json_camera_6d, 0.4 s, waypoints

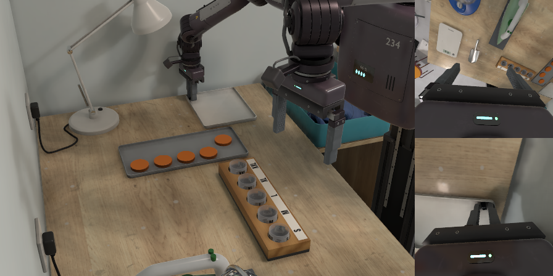R -56 -154 2034, 1 84 54, -47 -47 75, 19. L 161 3 935, 1 85 53, -59 -42 69, 110. Base. Camera 1774, -1 -84 -53
{"right": {"position": [-0.056, -0.154, 2.034], "rotation": [-0.885, 0.258, -0.389, -0.466, -0.471, 0.749], "gripper": 0.019}, "left": {"position": [0.161, 0.003, 0.935], "rotation": [-0.806, 0.323, -0.496, -0.592, -0.425, 0.685], "gripper": 0.110}, "base": [0.000, 0.000, 0.000]}

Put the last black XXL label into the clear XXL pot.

{"right": {"position": [-0.056, -0.154, 2.034], "rotation": [-0.885, 0.258, -0.389, -0.466, -0.472, 0.748], "gripper": 0.000}, "left": {"position": [0.160, 0.003, 0.935], "rotation": [-0.806, 0.324, -0.496, -0.592, -0.425, 0.685], "gripper": 0.110}, "base": [0.000, 0.000, 0.000]}
